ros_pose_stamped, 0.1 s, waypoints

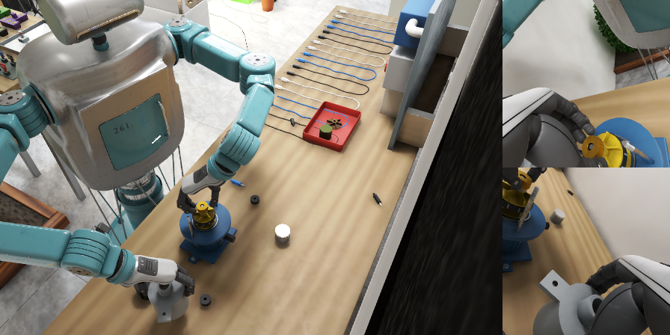R 587 -226 113, 0 0 -100, 64 77 0, 72, tips 15 4 124, 21 90 126, 4 91 125. L 492 -39 151, 1 2 -100, 58 81 2, 32, tips 15 -24 124, 21 -70 125, 4 -70 125. Camera 1016 -354 920, -50 46 -73, 70 71 -3
right_pose: {position: {x: 0.5866, y: -0.2262, z: 0.1133}, orientation: {x: -0.341, y: -0.940, z: 0.000, w: 0.001}}
right_gripper: {position: 0.0715}
right_thumb: {thumb_x: 0.0152, thumb_y: 0.0042, thumb_z: 0.1244}
right_index: {index_x: 0.0213, index_y: 0.0903, index_z: 0.1256}
right_middle: {middle_x: 0.0038, middle_y: 0.0911, middle_z: 0.1253}
left_pose: {position: {x: 0.4917, y: -0.0386, z: 0.1515}, orientation: {x: 0.305, y: 0.952, z: 0.010, w: 0.004}}
left_gripper: {position: 0.0315}
left_thumb: {thumb_x: 0.0153, thumb_y: -0.0237, thumb_z: 0.1241}
left_index: {index_x: 0.0214, index_y: -0.0703, index_z: 0.1251}
left_middle: {middle_x: 0.0043, middle_y: -0.0701, middle_z: 0.1248}

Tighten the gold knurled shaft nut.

right_pose: {position: {x: 0.5868, y: -0.2263, z: 0.1140}, orientation: {x: -0.341, y: -0.940, z: 0.000, w: 0.001}}
right_gripper: {position: 0.0565}
right_thumb: {thumb_x: 0.0162, thumb_y: 0.0233, thumb_z: 0.1244}
right_index: {index_x: 0.0210, index_y: 0.0784, index_z: 0.1257}
right_middle: {middle_x: 0.0045, middle_y: 0.0830, middle_z: 0.1241}
left_pose: {position: {x: 0.4911, y: -0.0381, z: 0.1522}, orientation: {x: 0.063, y: 0.998, z: 0.001, w: 0.002}}
left_gripper: {position: 0.0307}
left_thumb: {thumb_x: 0.0151, thumb_y: -0.0239, thumb_z: 0.1238}
left_index: {index_x: 0.0213, index_y: -0.0704, index_z: 0.1251}
left_middle: {middle_x: 0.0034, middle_y: -0.0691, middle_z: 0.1247}
